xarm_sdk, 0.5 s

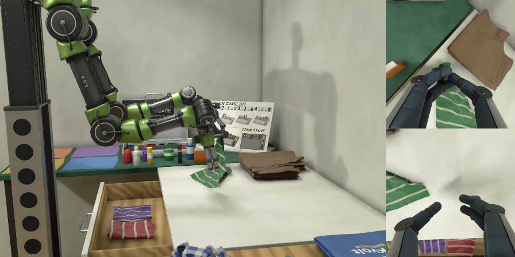R 569 -182 914, 17 3 -98, 1 -100 -3, 34, tips 0 -26 146, 12 25 147, -12 25 146. L 685 204 966, 48 8 -87, 54 -81 22, 0, tips 0 5 144, 12 -6 147, -12 3 144. Base. Camera 297 -1696 1326, 13 98 -17, 99 -14 -2
right.set_servo_cartesian([568.6, -182.0, 914.1, -178.0, -9.8, 0.0])
right.set_gripper_position(228)
right.move_thumb(0.0, -26.1, 145.5)
right.move_index(11.5, 24.6, 146.7)
right.move_middle(-11.5, 25.2, 146.2)
left.set_servo_cartesian([684.7, 203.9, 965.8, 165.9, -25.9, 39.6])
left.set_gripper_position(0)
left.move_thumb(0.0, 4.6, 144.2)
left.move_index(11.5, -5.9, 146.6)
left.move_middle(-11.5, 3.3, 144.1)
base.move(0.0, 0.0, 0.0)

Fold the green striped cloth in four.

right.set_servo_cartesian([568.6, -182.2, 914.1, -178.0, -9.8, 0.0])
right.set_gripper_position(231)
right.move_thumb(0.0, -26.3, 146.0)
right.move_index(11.5, 24.9, 146.8)
right.move_middle(-11.5, 25.3, 146.2)
left.set_servo_cartesian([645.6, 212.7, 944.0, 170.4, -23.0, 31.0])
left.set_gripper_position(4)
left.move_thumb(0.0, -24.7, 123.7)
left.move_index(11.5, 20.7, 131.3)
left.move_middle(-11.5, 21.9, 132.2)
